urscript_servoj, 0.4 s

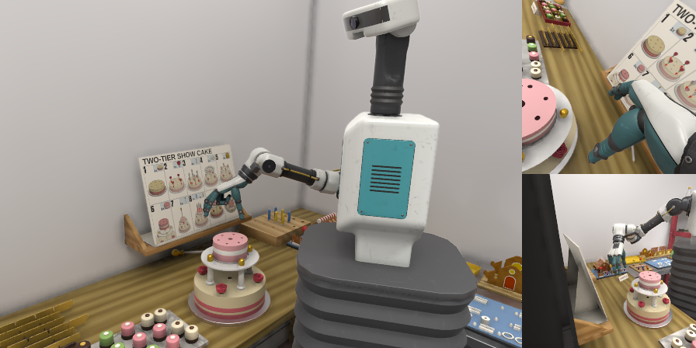R joints -1 54 123 57 -65 18, 449 -332 238, 2 21 -98, 97 22 7, 96, tips 15 -12 123, 23 105 124, 6 106 125, -10 41 66, -22 39 60. Torso joints 445. Base. Camera 69 837 691, 21 -95 -25, -97 -23 4
servoj([-0.0100, 0.9461, 2.1430, 0.9955, -1.1419, 0.3111])
rq_move(0)
set_thumb([0.015, -0.012, 0.123])
set_index([0.023, 0.105, 0.124])
set_middle([0.006, 0.106, 0.125])
set_ring([-0.010, 0.041, 0.066])
set_little([-0.022, 0.039, 0.060])
set_torso([0.445])
set_base([0.000, 0.000, 0.0000])

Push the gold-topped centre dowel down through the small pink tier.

servoj([-0.1258, 0.8784, 2.0703, 0.7575, -1.0179, 0.5860])
set_middle([0.006, 0.107, 0.125])
set_little([-0.021, 0.039, 0.059])
set_base([0.000, 0.000, 0.0001])
